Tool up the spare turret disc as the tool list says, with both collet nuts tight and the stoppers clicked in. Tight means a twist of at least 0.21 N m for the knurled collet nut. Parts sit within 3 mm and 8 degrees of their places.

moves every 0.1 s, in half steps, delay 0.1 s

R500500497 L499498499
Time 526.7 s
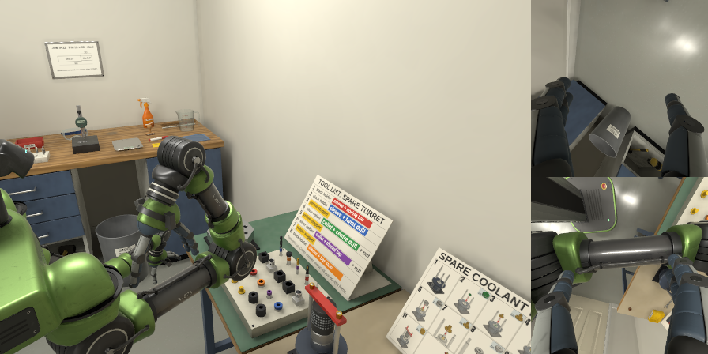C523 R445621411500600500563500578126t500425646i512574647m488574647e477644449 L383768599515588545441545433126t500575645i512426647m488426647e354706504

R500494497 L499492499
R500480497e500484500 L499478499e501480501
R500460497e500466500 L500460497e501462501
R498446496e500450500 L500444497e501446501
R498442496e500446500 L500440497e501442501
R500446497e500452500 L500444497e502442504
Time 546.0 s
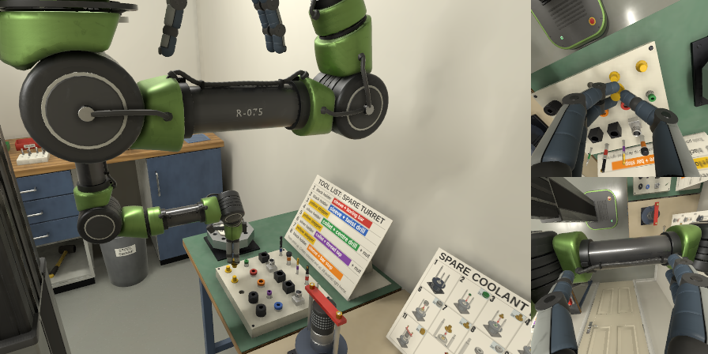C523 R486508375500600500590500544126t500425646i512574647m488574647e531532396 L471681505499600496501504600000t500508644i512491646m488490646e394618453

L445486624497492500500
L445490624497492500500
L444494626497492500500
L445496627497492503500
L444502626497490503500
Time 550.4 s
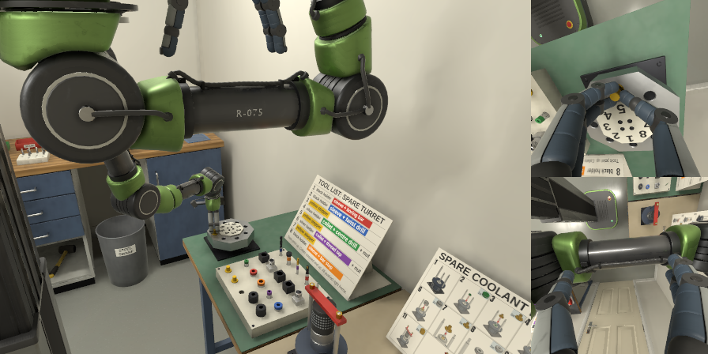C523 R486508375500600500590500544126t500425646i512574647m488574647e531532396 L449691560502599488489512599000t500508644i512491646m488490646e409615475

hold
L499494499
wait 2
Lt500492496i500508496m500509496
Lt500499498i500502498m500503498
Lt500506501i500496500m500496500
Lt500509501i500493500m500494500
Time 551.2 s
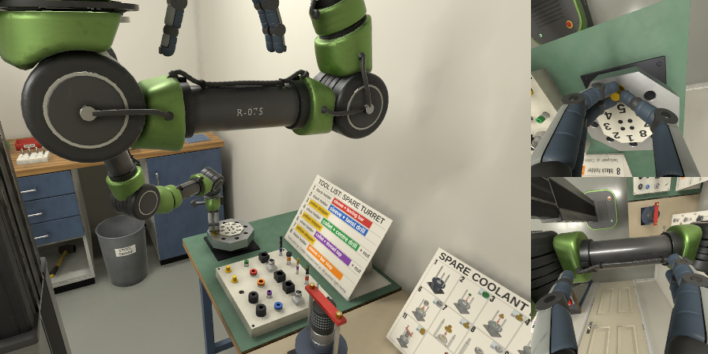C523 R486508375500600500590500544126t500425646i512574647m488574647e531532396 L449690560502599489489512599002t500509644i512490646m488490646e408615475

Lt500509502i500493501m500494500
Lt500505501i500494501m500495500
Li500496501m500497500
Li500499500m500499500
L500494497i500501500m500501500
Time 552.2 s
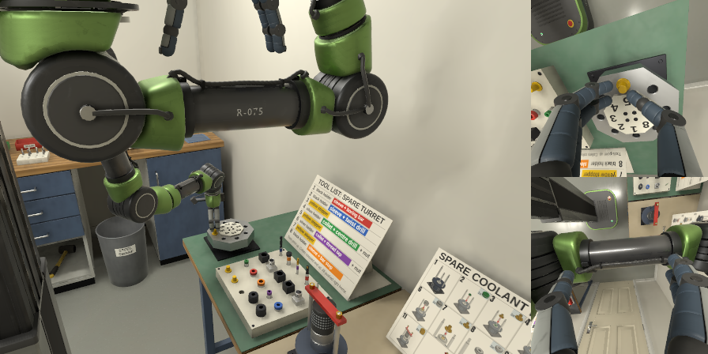C523 R486508375500600500590500544126t500425646i512574647m488574647e531532396 L451684555502600490488510599020t500519645i512482647m488482647e406616469

L544494376507494501500
L545508369507494501500
L545520369507494501500
L546530370507494501500
L545538377507494501500
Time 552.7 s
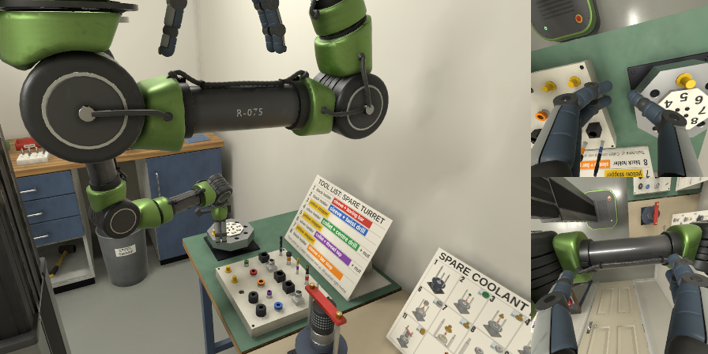C523 R486508375500600500590500544126t500425646i512574647m488574647e531532396 L460686529501600496483504598020t500519645i512482647m488482647e399618456

L540544386506494503500
L530546407
L520546439501496501500
L509538467
L503528489
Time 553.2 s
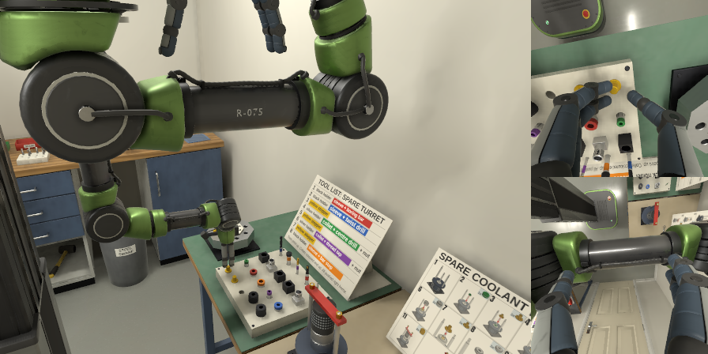C523 R486508375500600500590500544126t500425646i512574647m488574647e531532396 L466695511499600500479500598020t500519645i512482647m488482647e396618454

L500516497
hold
L499502499
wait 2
L499502499t500495500i500506500m500505500
L499504499
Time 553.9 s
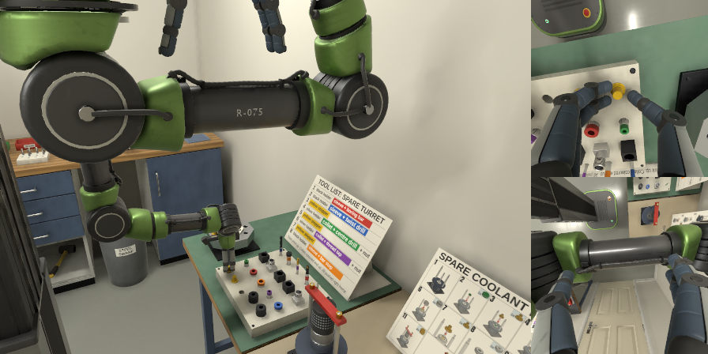C523 R486508375500600500590500544126t500425646i512574647m488574647e531532396 L466697511500600499479501598020t500519645i512482647m488482647e397618454

Lt500495500m500505500
L499502501t500495500i500506500m500505500
Lt500495500i500506500m500505500
Lt500495500i500506500m500505500
Lt500499500i500502499m500505500
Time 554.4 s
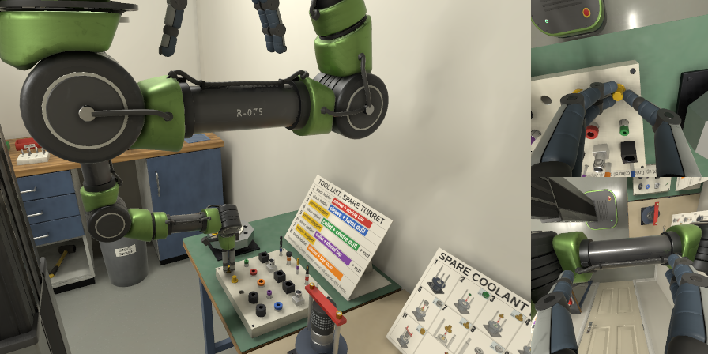C523 R486508375500600500590500544126t500425646i512574647m488574647e531532396 L466698511500600499479501598006t500512646i512489647m488489647e397618454

L499500499t500497499i500504498m500503499
Lt500492496i500508496m500506497
L499498499t500487494i500511496m500508496
L499486499t500487494i500511496m500509496
L499472501m500509496
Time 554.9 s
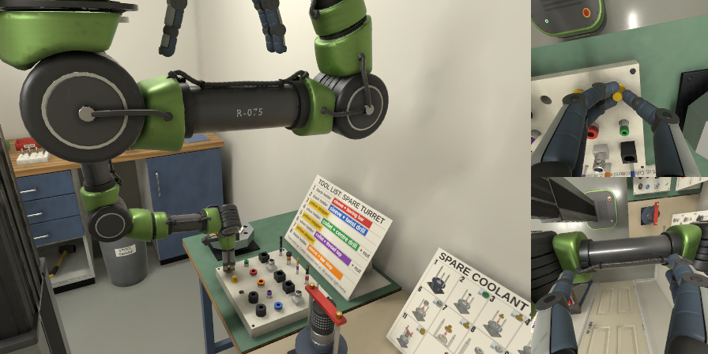C523 R486508375500600500590500544126t500425646i512574647m488574647e531532396 L466698511500600499479501598002t500510645i512492647m488491646e397618454

L496446516500498500500
L492428537499496499500i500510495
L487424568499490499500
L482432597497486500500
L480448619496482502500
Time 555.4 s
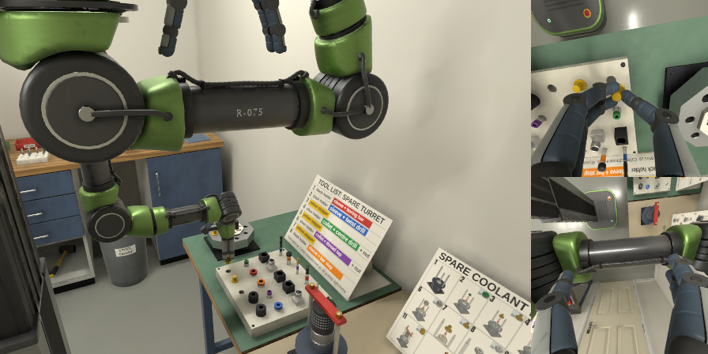C523 R486508374500600500590500544126t500425646i512574647m488574647e531532396 L465686518500600499476501597001t500510645i512492646m488491646e399618455

L478462631494482500500
L476474635494482500500
L476482635494482500500
L476488635496480502500
L476492635497480500500
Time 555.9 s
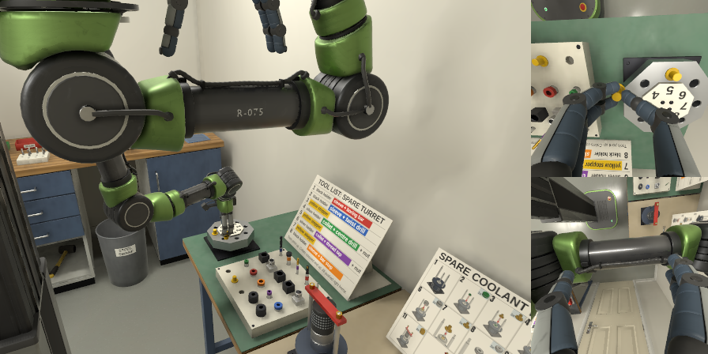C523 R486508375500600500590500544126t500425646i512574647m488574647e531532396 L462680545501600494464506593001t500510645i512492646m488491646e411616470

L473498635497480500500
L475504634496482499500
L476510626496482499500
L480516614499484499500
L485524582499488499500
